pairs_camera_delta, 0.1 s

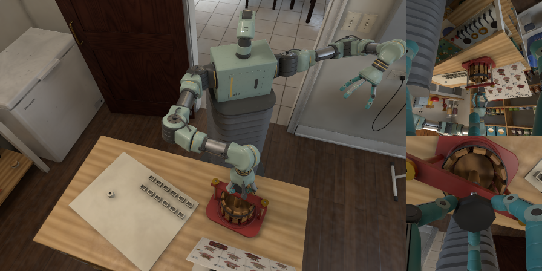R 152 210 1087, 4 58 81, -85 -41 33, 50, tips 0 -32 147, 28 16 146, -29 17 146. L 686 -179 1222, -45 74 50, 82 56 -8, 142, tips 0 82 147, 71 -41 147, -71 -41 147. Base. Camera 1279, -4 -58 -81

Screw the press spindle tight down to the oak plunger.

R: position x=+0 y=-1 z=+0 rotation rx=+1.7 ry=+24.1 rz=+33.8 grip=-15 thumb thumb_x=+0 thumb_y=+16 thumb_z=-5 index index_x=-17 index_y=-10 index_z=-7 middle middle_x=+16 middle_y=-13 middle_z=-7 | L: position x=+0 y=+0 z=+0 rotation rx=+0.1 ry=+0.0 rz=+0.0 | base forward=+0 left=+0 turn_left=+0.0
